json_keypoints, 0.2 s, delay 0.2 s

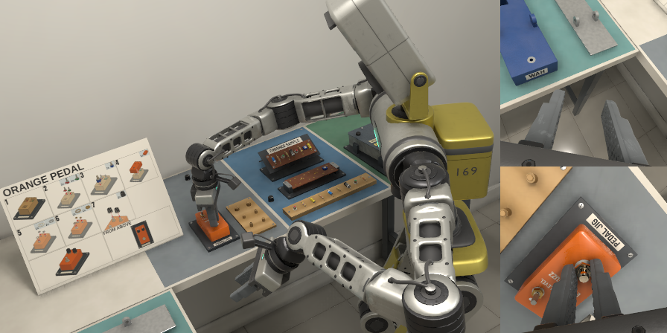R 552 -90 63, 0 1 -100, 4 100 1, 15. L 438 277 162, 73 -10 -68, -14 -99 0, 39. Base. Camera 255 1098 982, 12 -84 -53, -99 -6 -14
{"right": {"points": [552.2, -90.4, 183.2, 551.3, -107.4, 63.1, 552.7, -72.0, 63.3]}, "left": {"points": [350.3, 289.3, 243.1, 433.8, 247.7, 162.0, 442.0, 306.5, 162.0]}, "base": [0.0, 0.0, 0.000]}

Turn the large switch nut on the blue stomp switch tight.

{"right": {"points": [551.0, -90.8, 182.1, 538.7, -98.4, 62.1, 564.4, -82.1, 62.2]}}
